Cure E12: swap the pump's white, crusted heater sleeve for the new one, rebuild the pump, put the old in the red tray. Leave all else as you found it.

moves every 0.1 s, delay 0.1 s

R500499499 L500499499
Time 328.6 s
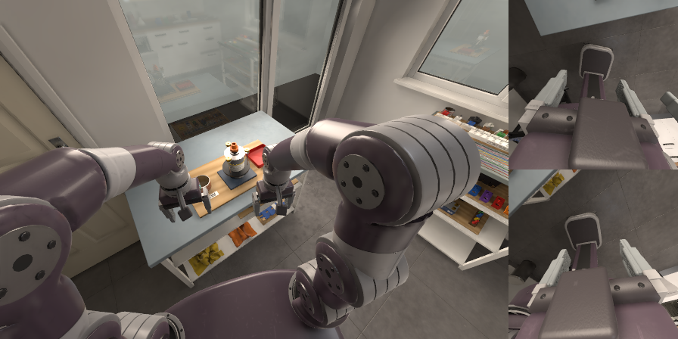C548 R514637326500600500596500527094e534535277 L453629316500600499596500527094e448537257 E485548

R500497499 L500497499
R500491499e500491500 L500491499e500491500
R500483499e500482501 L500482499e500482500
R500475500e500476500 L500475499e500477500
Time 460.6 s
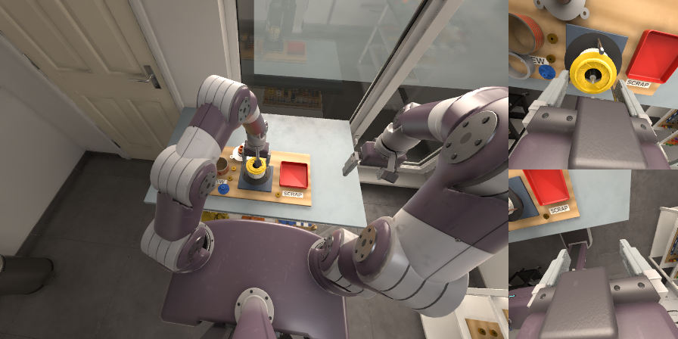C560 R585634317500600500599500489094e558535268 L501684357500600500599500488088e485568323 E507560

L499504499
hold
hold
hold
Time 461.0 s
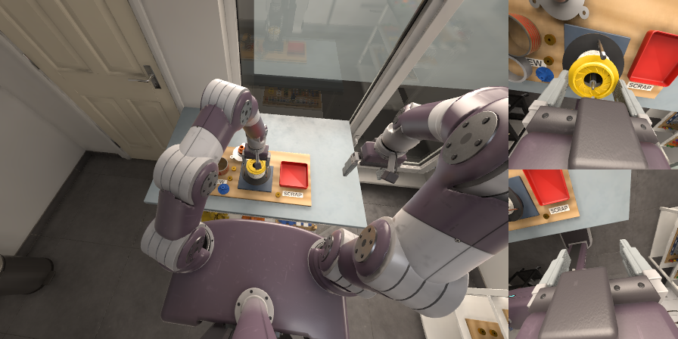C560 R585634317500600500599500489094e558535268 L501687357500600500599500488088e485570324 E507560

L500500499500500499460
L500500499500500499460
L499500499500500500460
L499500499500500500490
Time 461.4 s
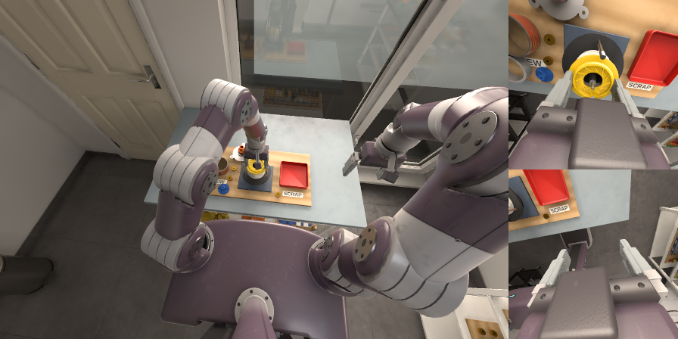C560 R585634317500600500599500489094e558535268 L502687357500600500599500488074e485570324 E507560

L499499499500500500490
L499497499500500499490
L499492499
L499486499
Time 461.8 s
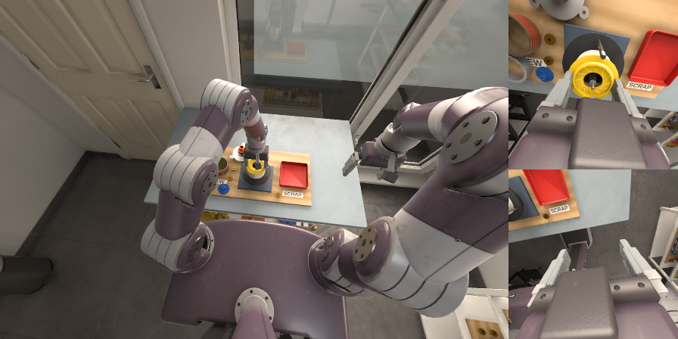C560 R585634317500600500599500489094e558535268 L501687357500600500599500488074e485570324 E507560

L500476499
L500465499
L499461499
L499466499
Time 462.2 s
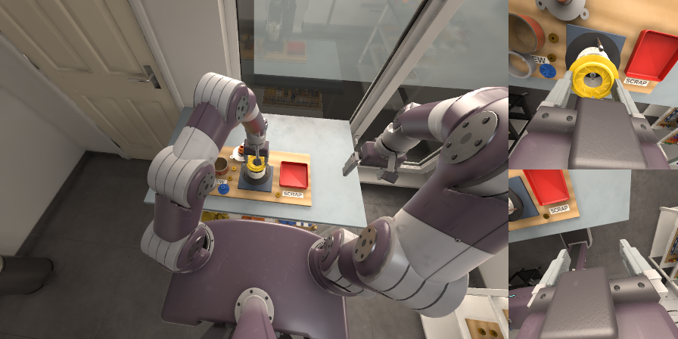C560 R585634317500600499599500489094e558535268 L502678357501600500599499488074e483563320 E507560

L499477499
hold
hold
hold
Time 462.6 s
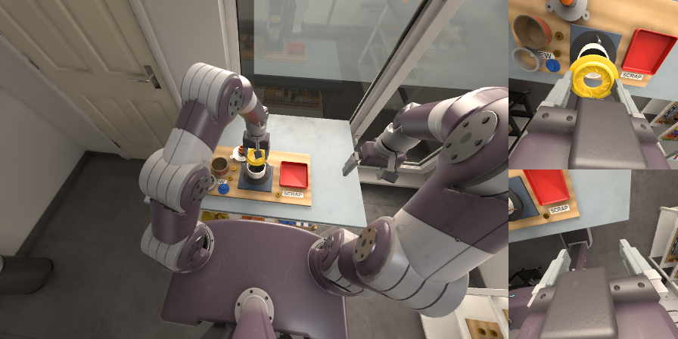C560 R585634317500600500599500489094e558535269 L501668357500600500599500488074e481557316 E507560

hold
R486505505 L489497507
R471511512 L476496516
R456518520e494503518 L463497527
